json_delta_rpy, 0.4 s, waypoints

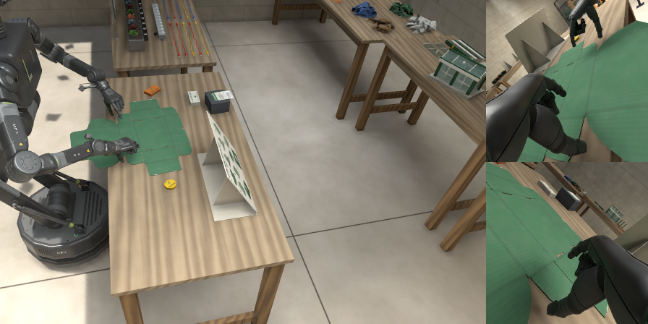R 435 -185 43, 29 21 -93, 76 54 36, 57, tips 15 -2 125, 15 95 125, 6 44 75, -10 40 66, -22 39 60. L 362 111 44, 21 -29 -93, -55 76 -36, 56, tips 15 2 124, 15 -95 125, 6 -44 74, -10 -40 67, -22 -40 60. Base. Camera 597 -1570 1324, 20 69 -70, 98 -19 9

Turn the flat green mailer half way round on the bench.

{"right": {"position": {"x": 0.2, "y": 0.1, "z": -18.5}, "rotation": {"roll": -0.2, "pitch": -0.1, "yaw": -0.1}, "grip": 0.58, "thumb": {"thumb_x": -0.5, "thumb_y": 0.7, "thumb_z": 0.0}, "index": {"index_x": 0.0, "index_y": 0.0, "index_z": 0.2}, "middle": {"middle_x": 0.5, "middle_y": -0.2, "middle_z": 0.1}, "ring": {"ring_x": 0.0, "ring_y": -0.2, "ring_z": -0.3}, "little": {"little_x": 1.1, "little_y": 0.0, "little_z": 0.0}}, "left": {"position": {"x": 0.3, "y": 0.1, "z": -18.8}, "rotation": {"roll": 0.1, "pitch": -0.2, "yaw": 0.1}, "grip": 0.58, "thumb": {"thumb_x": 0.0, "thumb_y": -0.7, "thumb_z": 0.0}, "index": {"index_x": 0.0, "index_y": -0.6, "index_z": 0.1}, "middle": {"middle_x": 1.0, "middle_y": -0.1, "middle_z": -0.1}, "ring": {"ring_x": 0.0, "ring_y": -0.7, "ring_z": -0.5}, "little": {"little_x": 0.0, "little_y": 1.0, "little_z": 0.0}}}
